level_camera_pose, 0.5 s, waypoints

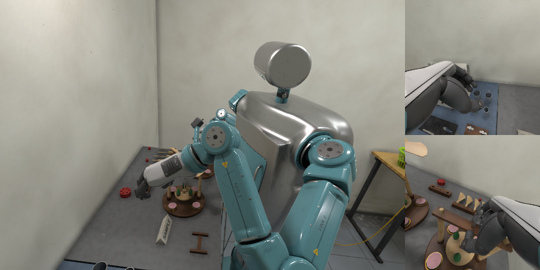R 36 609 1099, -5 92 -38, -99 2 17, 12, tips 18 27 106, 18 63 108, 6 44 68. L -91 356 410, -25 88 40, 85 0 53, 31, tips 15 -23 125, 22 -69 125, 4 -70 125. Base. Camera 784, 3 44 90, 100 -7 0
R509652525495592462401502517012t500500500i500500500m500500500 L477589353475588540585500553031t500500500i500500500m500500500 B500500500

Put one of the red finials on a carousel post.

R509652525495592462401502517021t499495500i499509499m500500504 L477589353475588540585500553032t500501500i500499500
